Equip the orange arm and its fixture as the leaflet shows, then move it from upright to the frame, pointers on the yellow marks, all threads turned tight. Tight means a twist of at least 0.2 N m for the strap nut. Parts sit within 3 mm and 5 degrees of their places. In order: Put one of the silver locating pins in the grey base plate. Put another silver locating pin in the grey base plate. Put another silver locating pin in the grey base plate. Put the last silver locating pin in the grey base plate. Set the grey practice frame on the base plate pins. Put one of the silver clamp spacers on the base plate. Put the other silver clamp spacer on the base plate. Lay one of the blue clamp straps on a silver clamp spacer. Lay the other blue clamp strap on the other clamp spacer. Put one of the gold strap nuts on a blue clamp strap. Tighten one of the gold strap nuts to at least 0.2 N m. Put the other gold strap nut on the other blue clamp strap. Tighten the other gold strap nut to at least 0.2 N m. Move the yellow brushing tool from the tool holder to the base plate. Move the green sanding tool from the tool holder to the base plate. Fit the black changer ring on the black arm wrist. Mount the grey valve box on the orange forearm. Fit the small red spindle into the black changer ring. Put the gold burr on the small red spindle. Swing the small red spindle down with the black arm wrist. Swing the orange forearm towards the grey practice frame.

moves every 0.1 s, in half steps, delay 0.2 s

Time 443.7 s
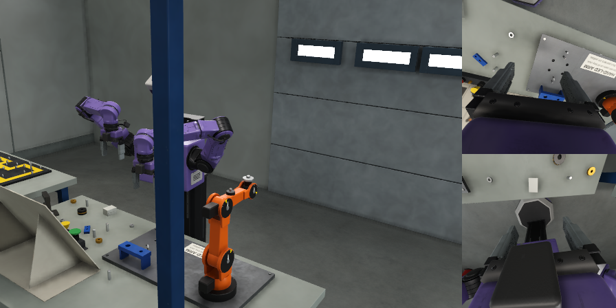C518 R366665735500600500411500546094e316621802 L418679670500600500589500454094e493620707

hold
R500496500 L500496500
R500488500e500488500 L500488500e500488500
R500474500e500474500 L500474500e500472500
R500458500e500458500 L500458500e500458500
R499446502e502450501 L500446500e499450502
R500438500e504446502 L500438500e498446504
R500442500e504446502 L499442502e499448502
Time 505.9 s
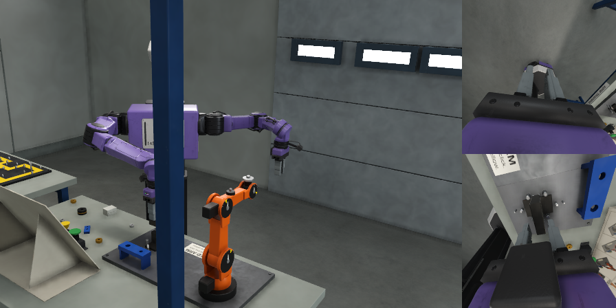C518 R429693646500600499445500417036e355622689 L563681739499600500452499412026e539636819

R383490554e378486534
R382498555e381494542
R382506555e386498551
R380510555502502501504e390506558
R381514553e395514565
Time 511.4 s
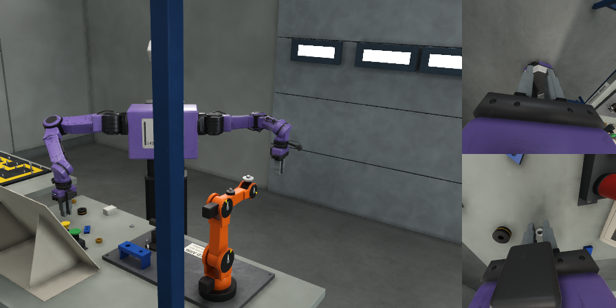C518 R326719693500600499450499413018e287638763 L562681739499600500452500412026e539636819

R622468461500456500500
R624472460499454497500
R624476460499454497500
R626482461501454498500
R626486461500454500500e568472372
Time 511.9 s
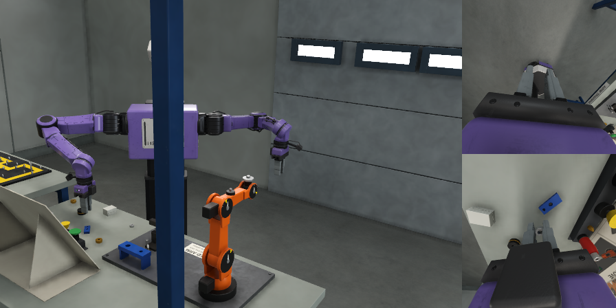C518 R353711684499600500482500402018e292630735 L562681739499600500452500412026e539636819

R627488459499456497500
R627490459499456497500
R627492459499454497500
R627496459499454497500e602492410
R627498459499454497500e604504421
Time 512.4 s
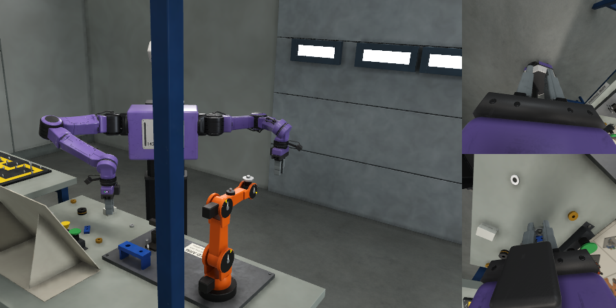C518 R381709676499600500517500401018e310624708 L562681739499600500452500412026e539636819

R627500459499454497500e608510432
R627502459499454497500e613514440
R625506458499454497500e616520450
R627506459499456497500e614528460
R625510458498456499500e619534469
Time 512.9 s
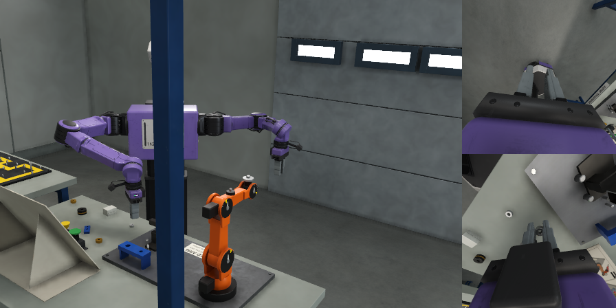C518 R410709667499600501551501414018e335626692 L562681739499600500452500412026e539636819

R624516460498454499500e621538480
R621524459498454499500e620542491
R601534466499458497500
R569544474497466497500
R534542486497478497500
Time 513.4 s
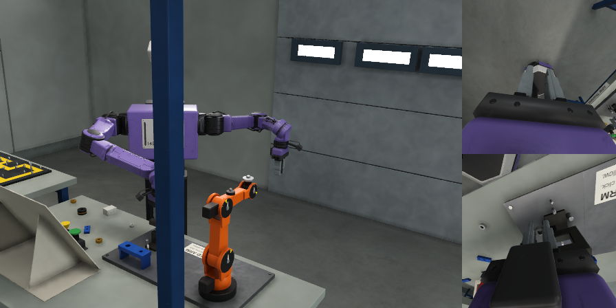C518 R437713659499600501577502437018e363635688 L563681739499600500452500412026e539636819

R512526492
R500510496
hold
hold
hold
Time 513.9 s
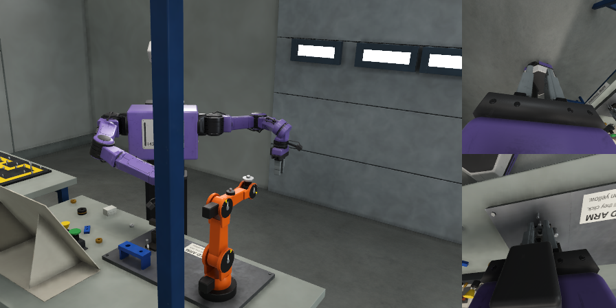C518 R442718657500600500583500444018e368639689 L562681739499600500452500412026e539636819

hold
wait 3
R498502499
R498504499
R498508499
R500512500
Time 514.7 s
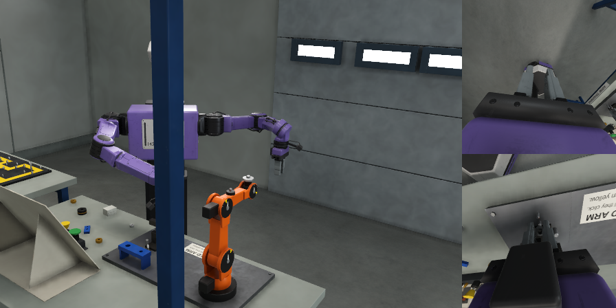C518 R442718657500600500583500444018e368639689 L563681739499600500452500412026e539636819

R500514500
R500514500
R500512500
R500512500
R500514500
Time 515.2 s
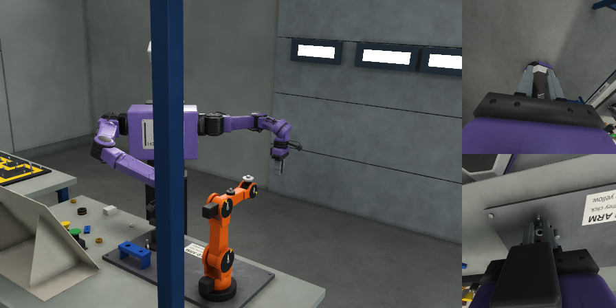C518 R442721657500600500583500444018e369640689 L563681739499600500452500412026e539636819

R500514500
R499514502
R499512502
R499512502
R500514500e506514502
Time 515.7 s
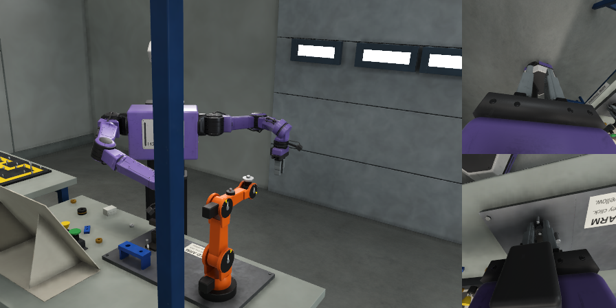C518 R442724657500600500583500444018e369641689 L563681739499600500452500412026e539636819

R498514499e504516502
R498510499
hold
hold
R500502500501500503514
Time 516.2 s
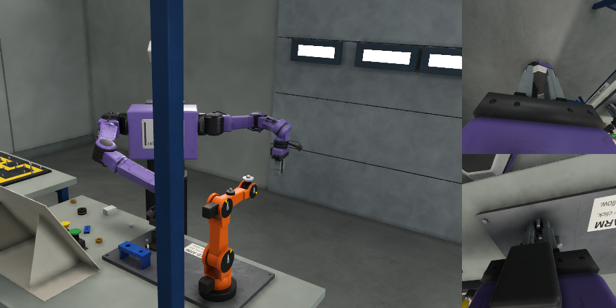C518 R442727657500600500583500444018e370644690 L563681739499600500452500412026e539636819

hold
hold
hold
R500496500
R500470500
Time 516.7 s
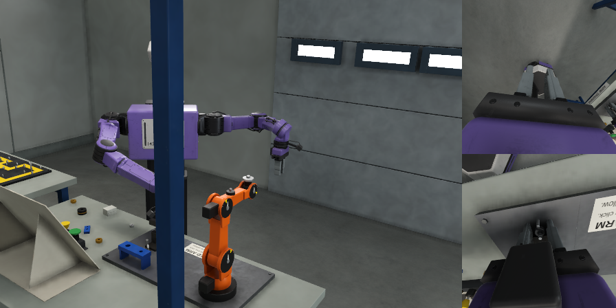C518 R442727657499600500583501444032e370644690 L563681739499600500452500412026e539636819

R497436501
R481408516e454442490
R457402536e428438490
R431414558e401440494
R411434569500500500508e390444505
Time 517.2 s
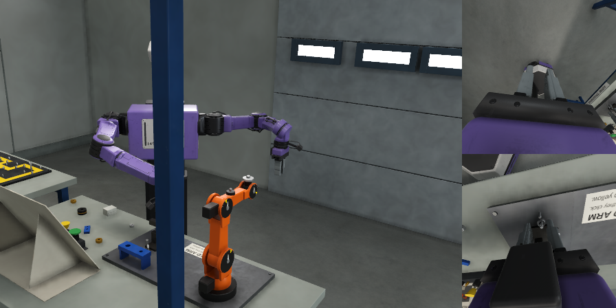C518 R439714659499600500583500444032e364635688 L563681739499600500452500412026e539636819

R399454578e382458514
R393468582
R390480583504500502500
R389494580
R390516574e392502547
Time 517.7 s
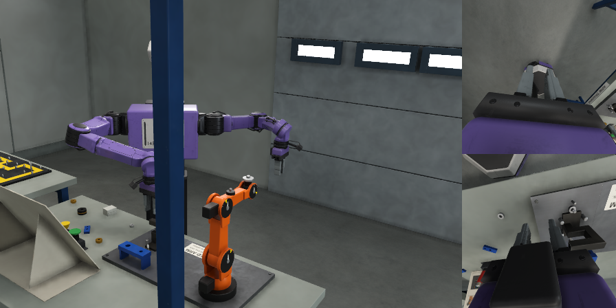C518 R417703676500600499583499444040e338625692 L563681739499600500452500412026e539636819

R393538566e402522550
R412570546e422540542
R439596523e460550525 Le500496500
R469604507e489550506
R487590499e505546498
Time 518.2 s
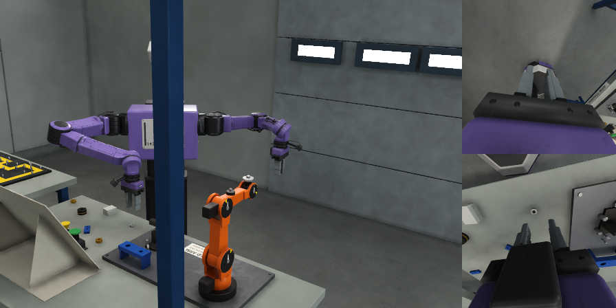C518 R396713688500600500583500444040e318630701 L562681739499600500452499412026e539636819

R498556499e506526496
R497526501
hold
hold
hold
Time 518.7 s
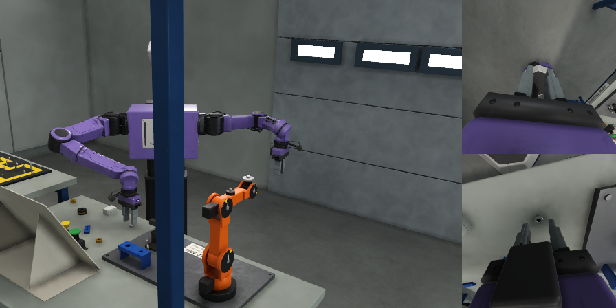C518 R395725688499600500583501444040e319636700 L562681739499600500452500412026e539636819

hold
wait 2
R501512498
R501526498501500498500
R501532498
R501528498
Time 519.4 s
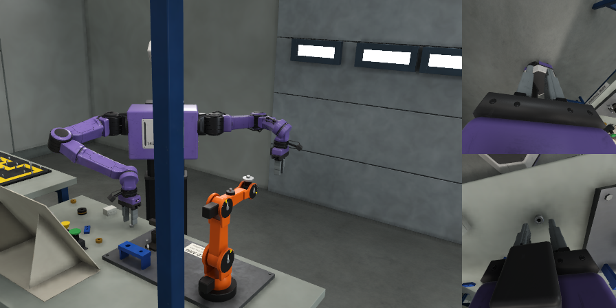C518 R395726688499600500583501444040e319636700 L562681739499600500452500412026e539636819

R501518498
hold
hold
hold
R500500500500500500460
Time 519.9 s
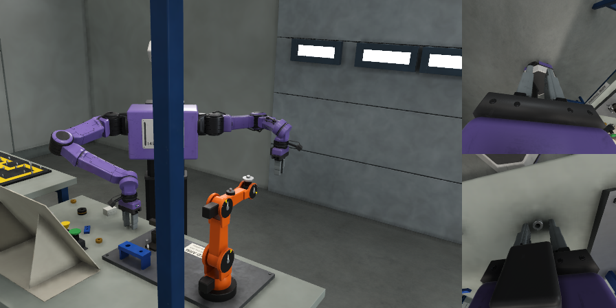C518 R395731688500600500583500444040e321639700 L563681739499600500452500412026e539636819

hold
hold
hold
R500484500
R502458496e490482504
R507426483e492470503
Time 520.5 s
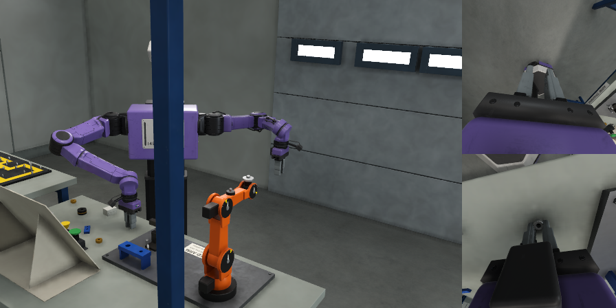C518 R395730688500600501583500444018e321638700 L562681739499600500452500412026e539636819

R517406464
R531398441
R541406422
R547420407e550464473
R551432398e557476472
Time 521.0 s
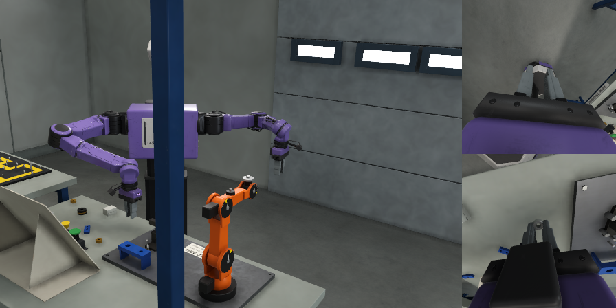C518 R398713681500600500583500444018e321631699 L562681739499600500452500412026e539635819

R555444393e567490469
R556452389498500499500e578490469
R557468387e586498470
R559478384e596512472
R561494382
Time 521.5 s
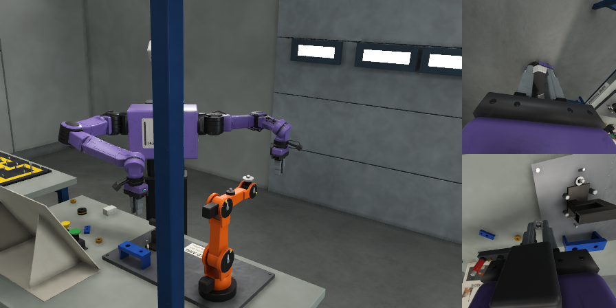C518 R412699655500600501583501445018e339626691 L562681739499600500452500412026e539636819

R560518386
R549552406
R532586438
R517602468e556564506
R505596489e529558508
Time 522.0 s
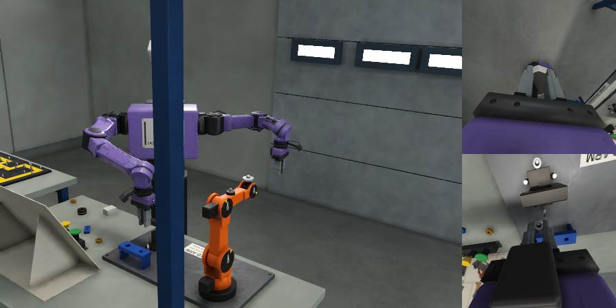C518 R423702633500600502583501445018e360631688 L563681739499600500452500412026e539635819

R499568497
R496538498
hold
hold
R499500502
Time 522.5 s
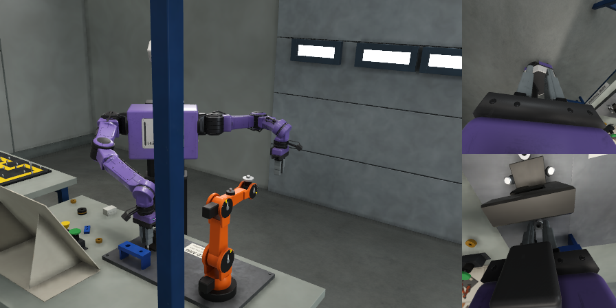C518 R425718630500600500583500444018e368642689 L562681739499600500452500412026e539635819

hold
hold
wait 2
R498504499
R498506499
R498510499
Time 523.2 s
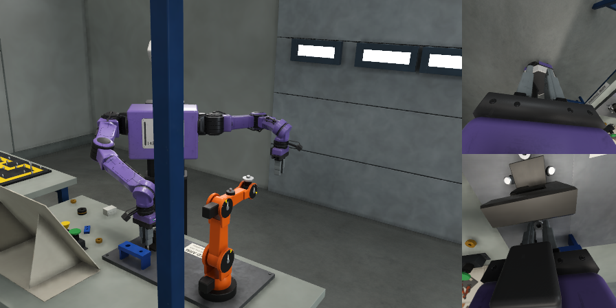C518 R424718631500600500583500444018e368642689 L563681739499600500452500412026e539635819

R498512499
R500514500
R500514500
R500512500
R498514499
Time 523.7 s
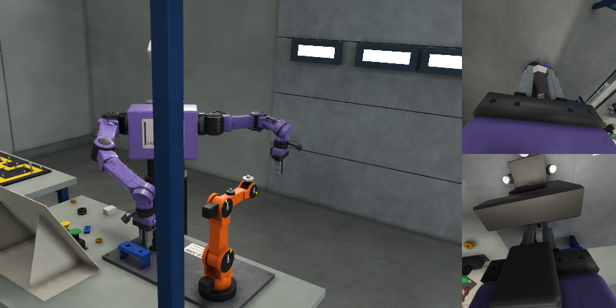C518 R424721630500600500583500444018e369643689 L563681739499600500452500412026e539635819

R498514499
R498514499
R500514500
R500512500
R500512500
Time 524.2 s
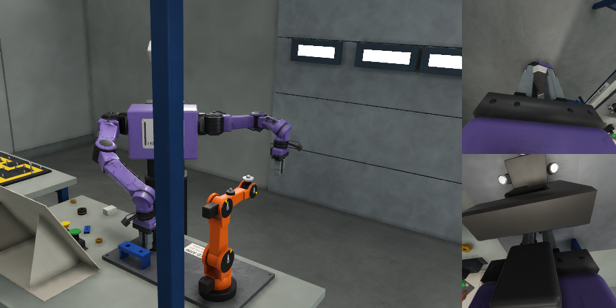C518 R424724630500600500583500444018e370645690 L563681739499600500452500412026e539635819

R500512500
R500514500
R500510500
hold
hold
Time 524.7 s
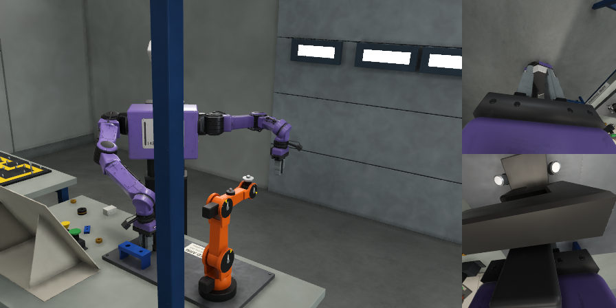C518 R424727630500600500583500444018e371646690 L563681739499600500452500412026e539635819

hold
R500502500500500500514
hold
R500498500
R500472500
R497438501
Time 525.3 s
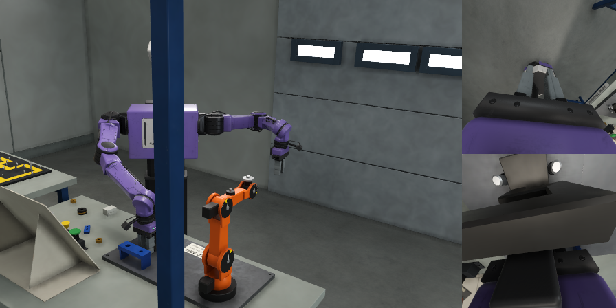C518 R424727630500600500583500444032e371646690 L563681739499600500452500412026e539635819

R484408508500504500500e446448484
R463394522500510500500e415440487
R437402537500518500500e391438492
R416418548502526501500
R399438556502530501500
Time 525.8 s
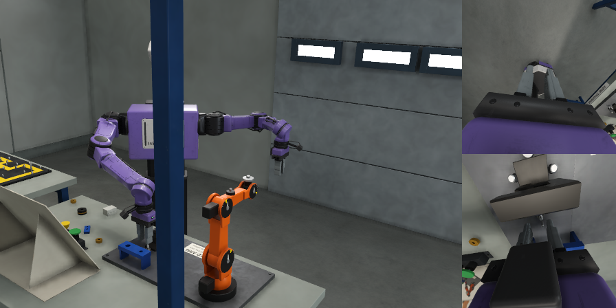C518 R422714632500600500582500443032e363638688 L563681739499600500452499412026e539636819

R391452559502532501500
R386462561502532501500e377462541
R384470561504532500514e382472551
R382478560504532500500e387480560
R381484559504532502500e392488568
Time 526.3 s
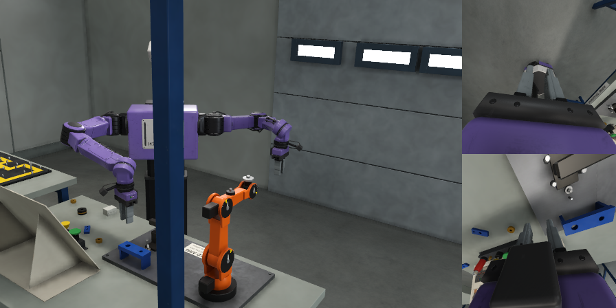C518 R398698645500600499566499424032e329625695 L563681739499600500452500412026e539636819

R381488559502534501500e398498575
R379490558502534501500
R378494556502532501500
R377498553502532501500
R377502553504532502500
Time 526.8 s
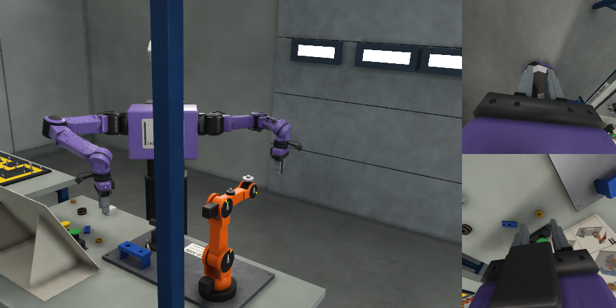C518 R371695658501600499544499410046e305623713 L563681739499600500452500412026e539635819

R377504551502532501500
R376508549502532501500
R374510548501532503500
R375514546502532501500
R374516543502532501500
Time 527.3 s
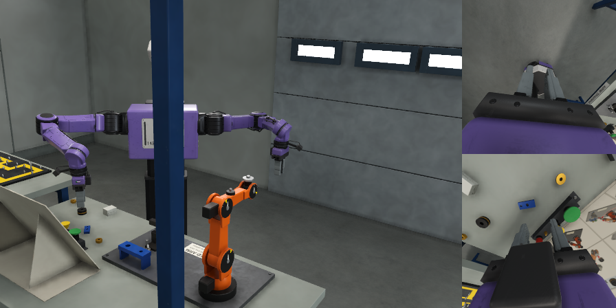C518 R344696669501600499521499402046e291629737 L562681739499600500452500412026e539635819

R373520541502532501500
R373522541501534503500
R372524538501534503500
R373528535501534503500
R373532530502532501500
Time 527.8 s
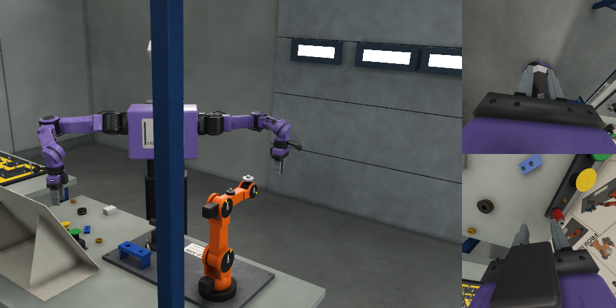C518 R316699678501600499496499400046e287637759 L562681739499600500452500412026e539635819

R374538528502532501500
R375546525501532503500
R381552522499532502500
R390564515499532502500
R400574511499532502500
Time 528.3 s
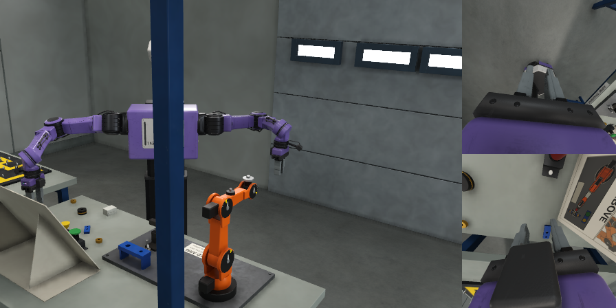C518 R288708685500600500471500404046e288640768 L562681739499600500452499412026e539635819

R427576505501528503500
R456570501499522502500
R483548499499512502500
R496524500
hold
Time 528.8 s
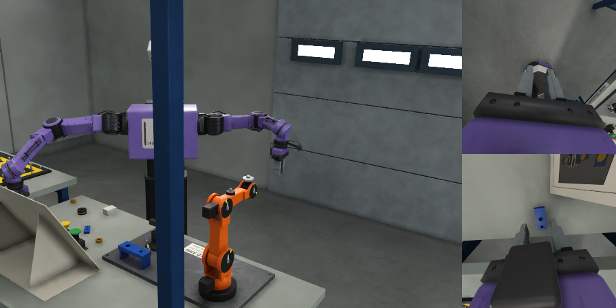C518 R271723686501600500451501413046e288640763 L562681739499600500452500412026e539635819

hold
hold
hold
hold
R498512499
R496522498
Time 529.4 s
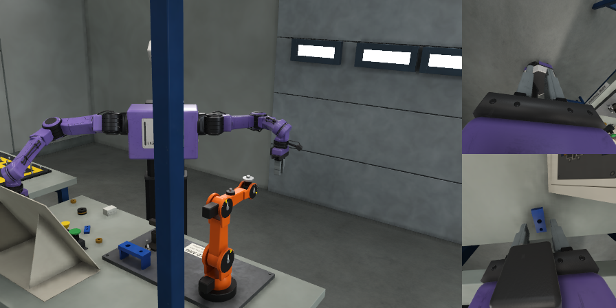C518 R270725687500600500451500413046e288640763 L562681739499600500452500412026e539635819

R494530498
R496526500
R497518501
R499510502
hold
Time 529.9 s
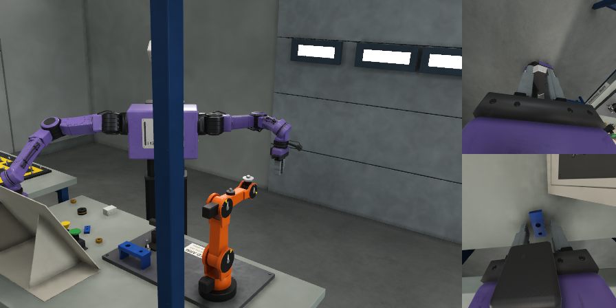C518 R270730686500600500451500413046e288639760 L562681739499600500452500412026e539635819

hold
hold
R500500500500502500460
R500500500500502500460
R500498500500500500463
hold
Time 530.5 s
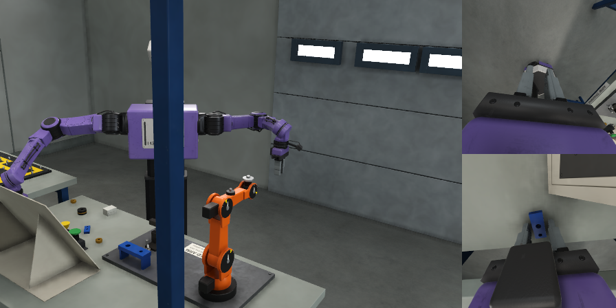C518 R270731686500600500450500413024e288639760 L562681739499600500452500412026e539635819

R504484500
R511460500
R531436498500498500500
R562422495501492498500
R594424491501482498500
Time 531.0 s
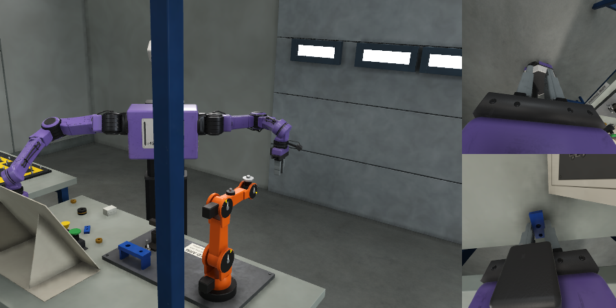C518 R271725686500600500451500413024e288640763 L562681739499600500452500412026e539635819

R614434486501474498500
R623448479500468500500
R627456474501466498500
R629464471501466498500
R629470471501466498500
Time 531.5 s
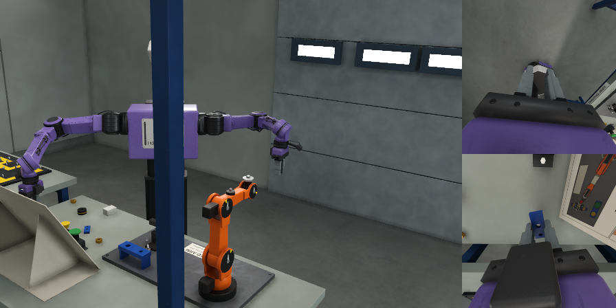C518 R295711683499600499468499405024e288639765 L562681739499600500452500412026e539635819

R628474466501466498500
R629478464501466498500
R628480462500466500500
R629484460500466500500
R628484457500466500500
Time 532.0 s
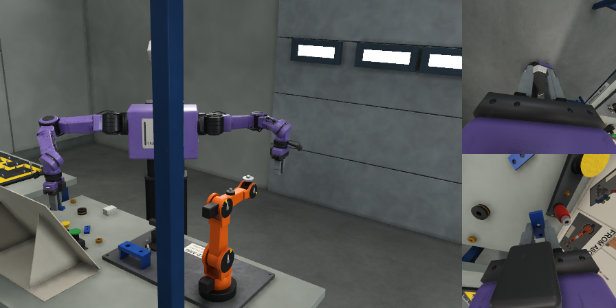C518 R321706676500600500491500400024e288635754 L562681739499600500452500412026e539635819

R626486457499466497500
R625488454499466497500e547470392
R626492452499466497500e557476392
R624494449500466500500e568476392
R625496448498466499500e577480397
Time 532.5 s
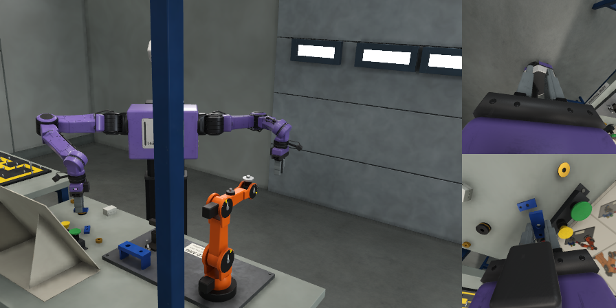C518 R350703667500600500518500402024e294627730 L562681739499600500452500412026e539635819

R623498447498466499500e585488403
R624498445499466497500
R622502444499466497500
R623504442499466497500
R622508440498466499500e612516433
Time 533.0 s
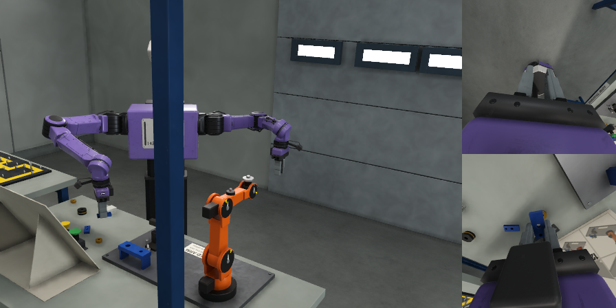C518 R380702654500600501546501411024e317623703 L562681739499600500452500412026e539635819

R620510439498466499500e614524443
R618516438498466499500e616532455
R616520437498466499500e623534464
R614530439499466497500e632546474
R607540438497466497500
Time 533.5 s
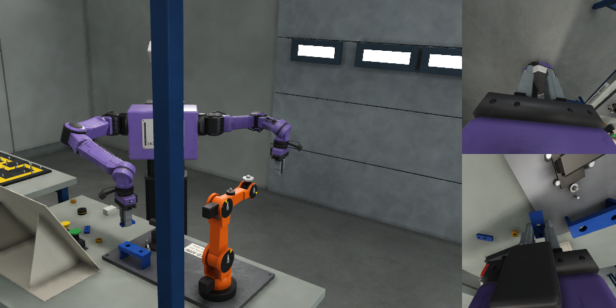C518 R407706641499600501568501426024e344628690 L562681739499600500452500412026e539636819

R586552449496468498500
R555558466496474498500
R524550484496482498500
R503530493
R498510495498498499500
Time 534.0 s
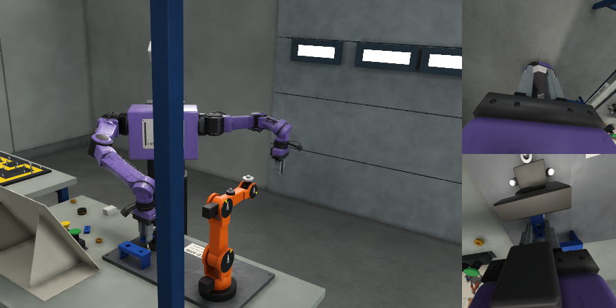C518 R424715632500600501582501442024e366638688 L563681739499600500452500412026e539636819

hold
hold
hold
hold
hold
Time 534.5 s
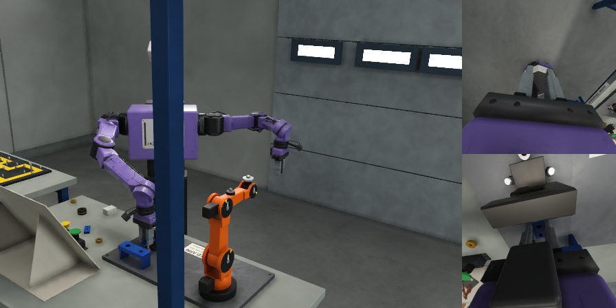C518 R425718631500600500583500444024e368640689 L563681739499600500452500412026e539636819

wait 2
R498502499
R496506498
R496510498500498500500
R498512499
R500512500
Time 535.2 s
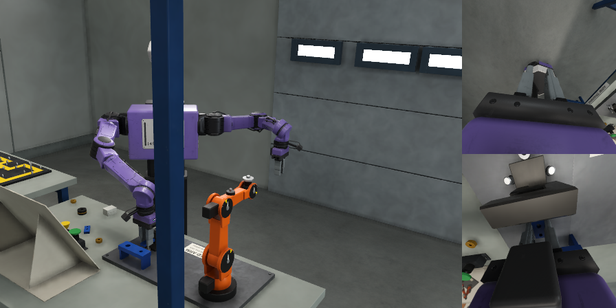C518 R424719631500600500583500444024e368641689 L563681739499600500452500412026e539636819

R500512500
R500512500
R500512500
R500512500
R500514500
